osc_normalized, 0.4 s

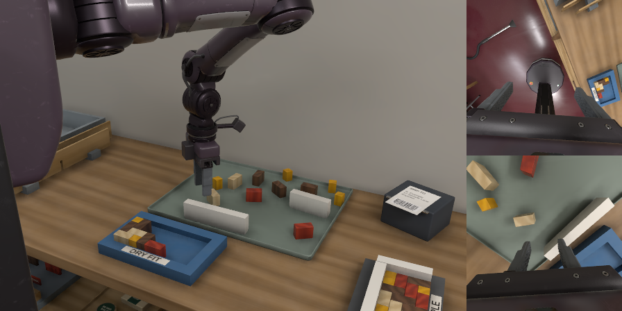R 291 -500 940, 0 1 -100, -99 16 0, 47. L 373 42 1257, 0 0 -100, 0 -100 0, 110. Base. Camera -606 -36 1470, 78 -47 -41, -52 -86 1

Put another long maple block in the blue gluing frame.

[0.177, -0.273, -0.065, -0.005, 0.006, 0.074, 0.14, 0.002, -0.002, -0.001, 0.000, 0.000, 0.000, -1.00, 0.000, 0.000, 0.000]
